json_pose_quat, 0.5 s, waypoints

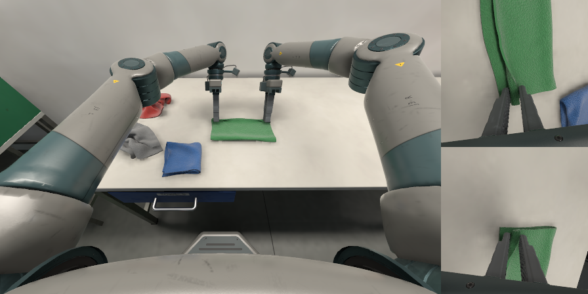R 656 -217 828, -46 0 -89, -89 0 46, 18. L 658 18 829, -46 0 -89, -89 0 46, 18. Base. Head 0 52. Camera 132 -1 1291, 61 0 -79, 0 -100 0
{"right": {"position": [0.656, -0.217, 0.828], "rotation": [0.170, 0.687, -0.686, -0.168], "gripper": 0.018}, "left": {"position": [0.658, 0.018, 0.829], "rotation": [0.168, 0.687, -0.687, -0.167], "gripper": 0.018}, "base": [0.000, 0.000, 0.000], "head": [0.000, 0.907]}

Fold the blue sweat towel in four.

{"right": {"position": [0.702, -0.216, 0.830], "rotation": [0.041, 0.707, -0.705, -0.038]}, "left": {"position": [0.704, 0.019, 0.831], "rotation": [0.038, 0.705, -0.707, -0.038]}}
